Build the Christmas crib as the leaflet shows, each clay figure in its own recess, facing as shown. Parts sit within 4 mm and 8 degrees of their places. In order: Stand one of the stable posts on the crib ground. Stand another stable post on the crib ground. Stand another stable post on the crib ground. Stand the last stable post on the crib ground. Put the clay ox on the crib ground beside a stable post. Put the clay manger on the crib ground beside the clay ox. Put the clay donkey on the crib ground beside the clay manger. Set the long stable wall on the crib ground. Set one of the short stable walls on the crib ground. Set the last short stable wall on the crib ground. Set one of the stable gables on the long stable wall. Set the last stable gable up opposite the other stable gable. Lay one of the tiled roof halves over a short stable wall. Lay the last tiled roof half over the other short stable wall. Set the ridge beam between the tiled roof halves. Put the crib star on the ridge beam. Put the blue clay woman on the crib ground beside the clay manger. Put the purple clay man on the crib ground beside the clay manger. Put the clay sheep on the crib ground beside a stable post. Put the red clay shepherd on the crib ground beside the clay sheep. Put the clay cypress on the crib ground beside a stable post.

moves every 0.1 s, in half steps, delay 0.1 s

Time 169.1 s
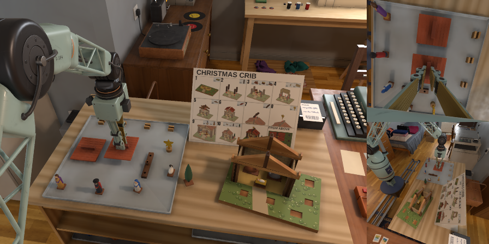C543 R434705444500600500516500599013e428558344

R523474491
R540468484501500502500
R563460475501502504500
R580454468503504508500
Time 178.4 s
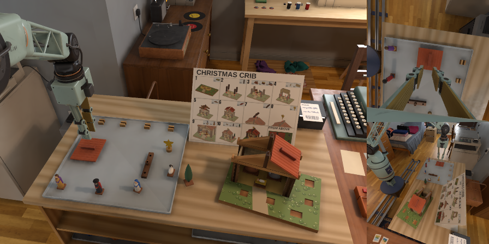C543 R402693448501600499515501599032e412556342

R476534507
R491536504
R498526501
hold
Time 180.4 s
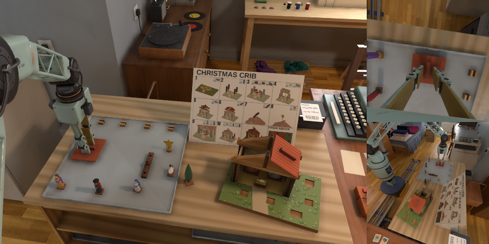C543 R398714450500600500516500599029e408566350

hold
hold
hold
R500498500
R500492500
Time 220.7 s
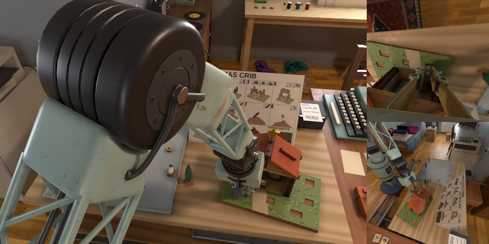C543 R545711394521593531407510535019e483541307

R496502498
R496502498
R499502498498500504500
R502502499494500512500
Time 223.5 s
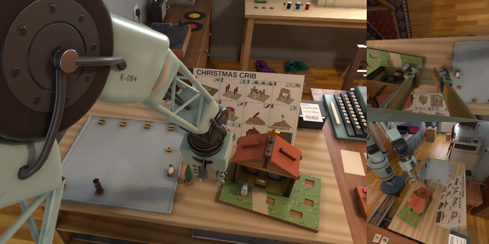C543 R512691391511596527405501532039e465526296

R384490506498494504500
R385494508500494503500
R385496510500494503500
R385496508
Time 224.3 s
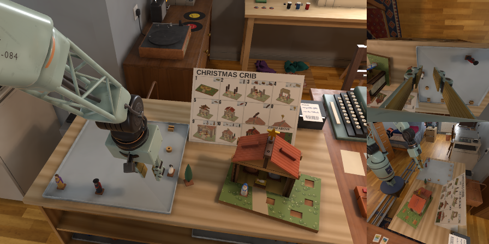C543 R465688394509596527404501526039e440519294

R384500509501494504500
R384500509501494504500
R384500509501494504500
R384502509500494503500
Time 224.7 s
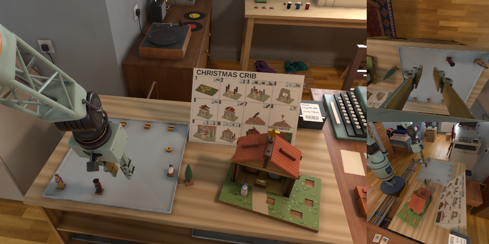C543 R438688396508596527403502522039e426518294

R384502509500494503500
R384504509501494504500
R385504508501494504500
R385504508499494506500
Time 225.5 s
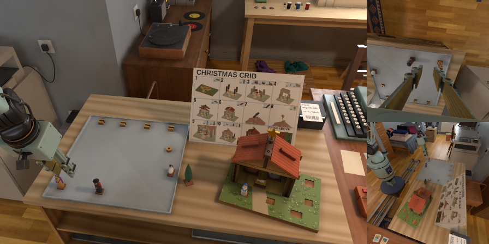C543 R394689398507596527401502517039e406521297

R437516505
R459518504
R482524505
R495526506501498504500
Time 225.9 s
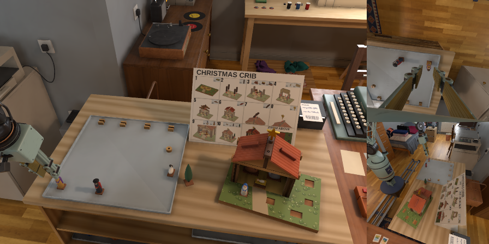C543 R382693399506596527401502517039e398524301

R500520507
hold
hold
hold
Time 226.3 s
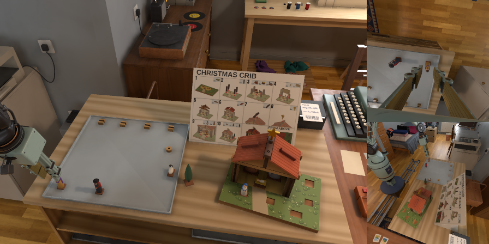C543 R382696400505596528401500516039e398525303

R502512503500498500500
R505528507500496500500
R504546512498496501500
R503554515
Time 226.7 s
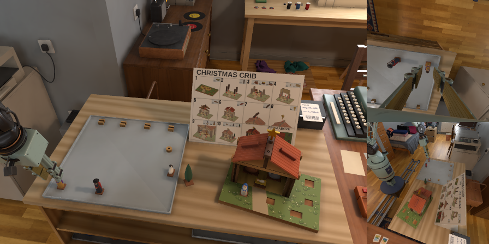C543 R383701402504596527401500514039e398528307

R503560518500498500500
R503558518
R501542512
R500524507
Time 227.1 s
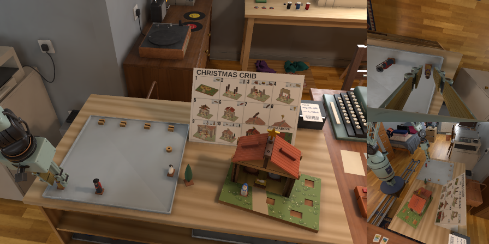C543 R383711405504596527401500513039e397533315

R500512503
R501508502
R501504502
hold
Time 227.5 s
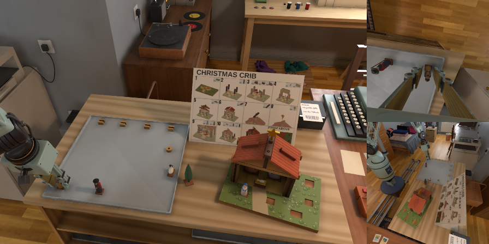C543 R383714405504596527401500513039e396535318

hold
R500500500500500500460
hold
hold
hold
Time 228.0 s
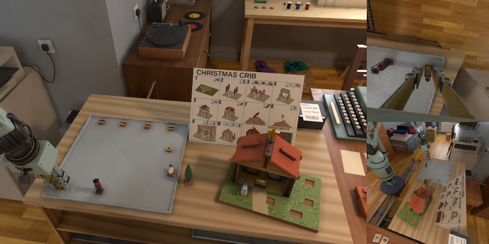C543 R383714405504596527401500513021e397535318

hold
hold
R500496500
R500488500
R500476500
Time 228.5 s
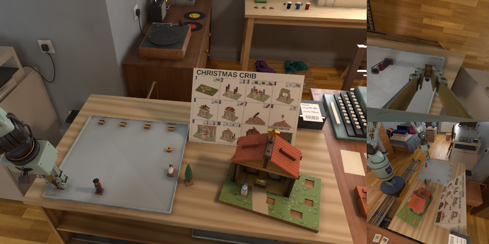C543 R383714405504596527401500513019e397535317

R500468500
R500468500
R500474500
R500482500
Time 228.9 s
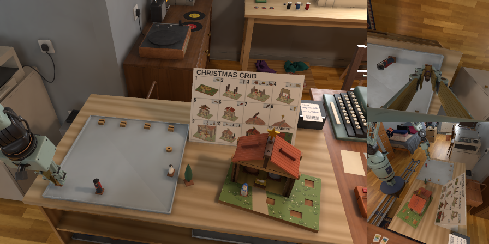C543 R383708405504596527401500513019e397532314

hold
hold
hold
hold
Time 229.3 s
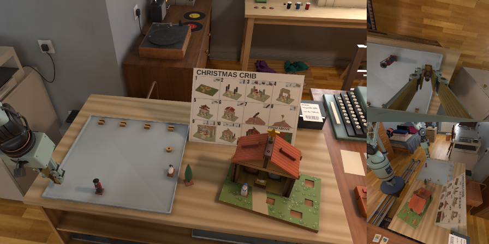C543 R383706405504596527401500513019e398531312

R503488500
R509474499
R524464493
R542462490
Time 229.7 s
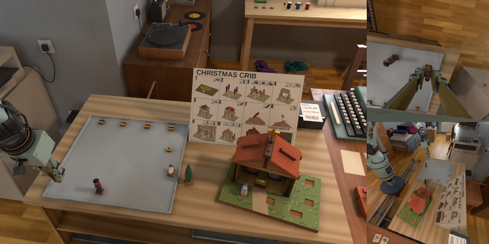C543 R385702405504596527401500513019e400529309

R567458484498502501500
R587454480
R599458477498504501500
R603460476498504501500
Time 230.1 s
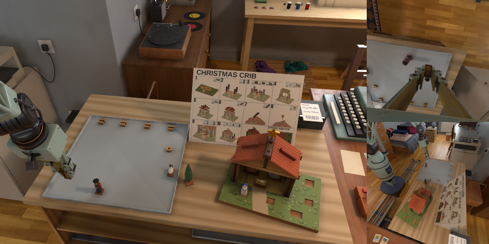C543 R399694402502596527401499514019e407524304

R606462477497504500500
R606464477497504500500
R608468475497506500500
R609472474496506498500
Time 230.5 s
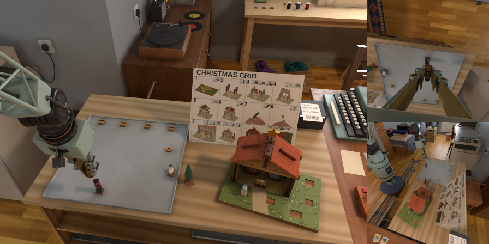C543 R423686396501596527402496517019e422518293

R608472475496506498500
R608474475
R610474476497504500500
R610476476497504500500
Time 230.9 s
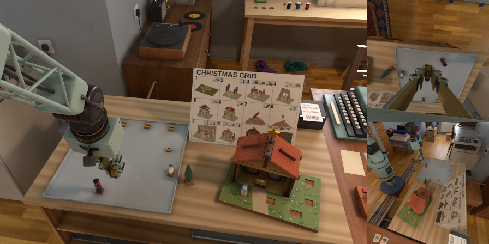C543 R445680391500597525402495519019e432515287

R613480476497506500500
R610484476496506498500
R611486477
R611488480496504498500
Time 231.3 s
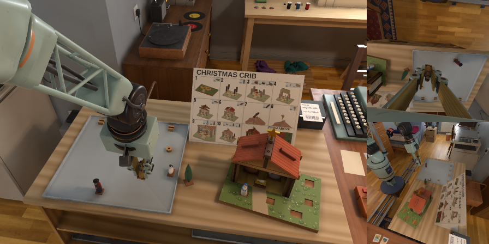C543 R466676387499597524403494522019e439515284

R614492481496506498500
R615498482
R614502485499506498500
R616506487499506498500
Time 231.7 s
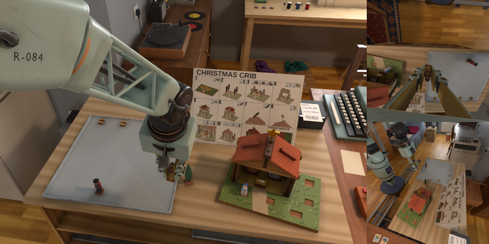C543 R491675383499597523404493525019e453516283

R614510488
R614516491496504498500
R614522495496506498500
R612528499
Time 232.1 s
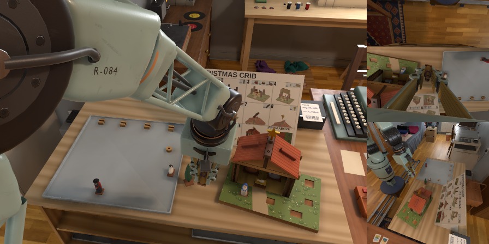C543 R512677381498598521404492527019e462520285

R610536503499506498500
R608542507
R606548508499506498500
R603550510
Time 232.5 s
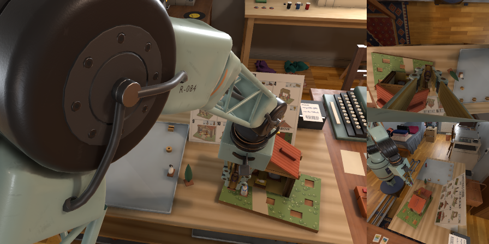C543 R534684382497598520405491530019e477528291

R601556514499504496500
R598560517500504497500
R590564517500504497500
R580562517
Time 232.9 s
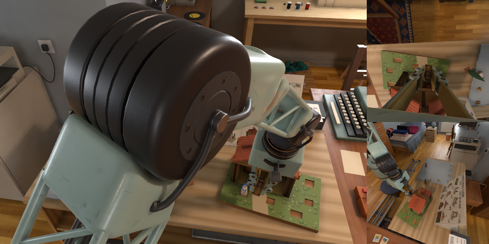C543 R555695384496598519406490533019e492539298

R562554515
R545546512
R523536508
R509528506
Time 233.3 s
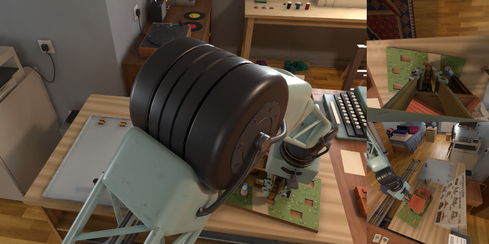C543 R567706387497598519406491533019e504551304

R498516501
hold
hold
hold
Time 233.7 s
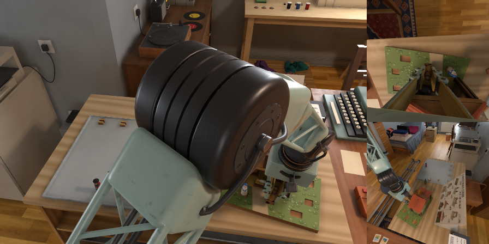C543 R567708387498598519406492534019e504551305

R500502500
R502506499498500501500
R502510499
R500512500
R500510500
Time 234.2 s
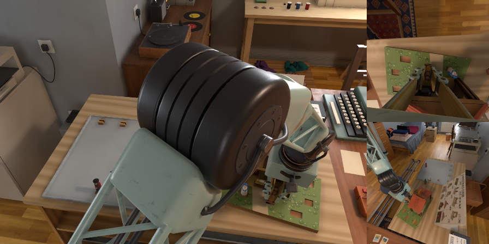C543 R567710387498598518406491534019e505552305

R501508502
R504504502
hold
R504502502
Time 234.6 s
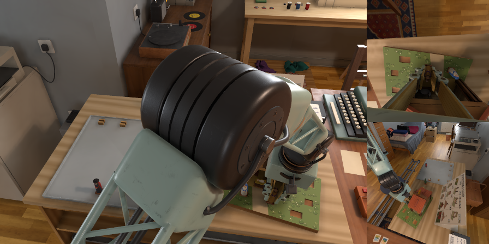C543 R567711387498598519406491534019e505553306

R501502502503500493500
R499504498505500487500
R495504496509500481500
R495506496507500485500
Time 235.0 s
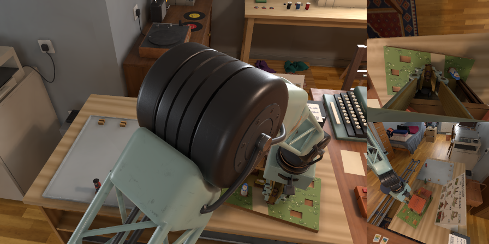C543 R567712387503598521406496534019e503552305

R496506498504500492500
hold
hold
R500500500500500500500
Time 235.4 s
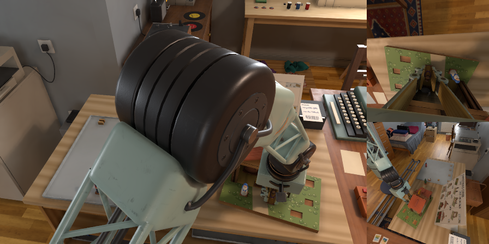C543 R566712387511596525406502534019e500548304

hold
hold
hold
hold
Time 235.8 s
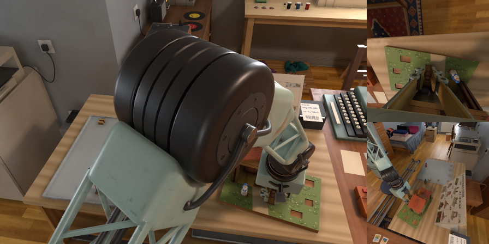C543 R566712387511596525406502534019e500548304

R500500500500500500514
hold
hold
hold
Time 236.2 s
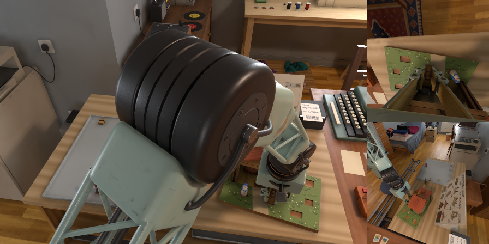C543 R566712387511596525406502534019e500548304

hold
hold
R500498500
R499484496500500503500
R496464491
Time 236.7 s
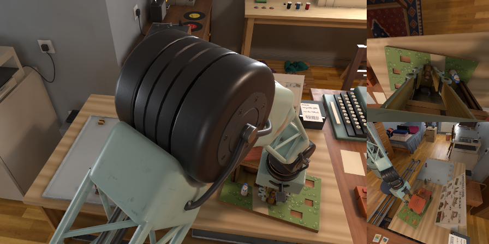C543 R566712387511596525406502534033e500548304

R493442483
R489432481
R488434484
R484448492
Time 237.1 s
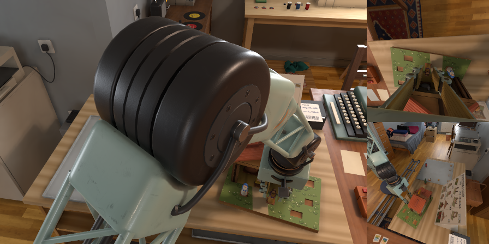C543 R565702384510596525406501534033e496542299

R468458500497498502500
R450460509496498501496
R427458518494498502500
R410458525491498504500
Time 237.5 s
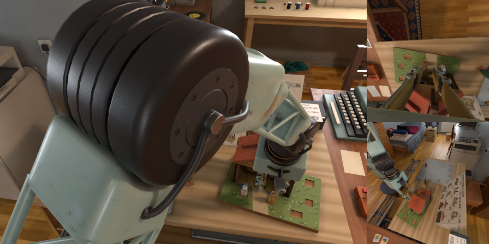C543 R557691384510597524406501533033e486534295

R399458530489496505500
R393460532489496505500
R394462533489496505500
R394464533489496505500
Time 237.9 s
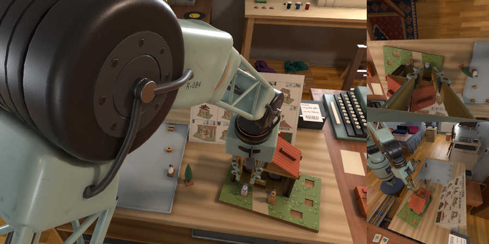C543 R539683389508598518405502531029e477530296

R393468536489496505500
R393470539490496507500
R393480546489496508500
R397492551489496508500
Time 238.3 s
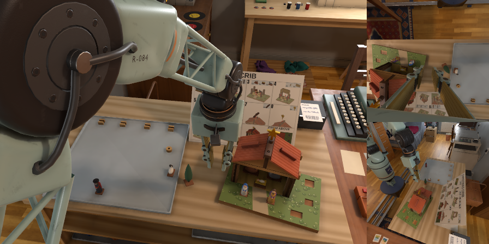C543 R517676396506599511404502529029e465528299

R400508559490496507500
R403518561490496507500
R412534560493496507500
R426548555493496507500
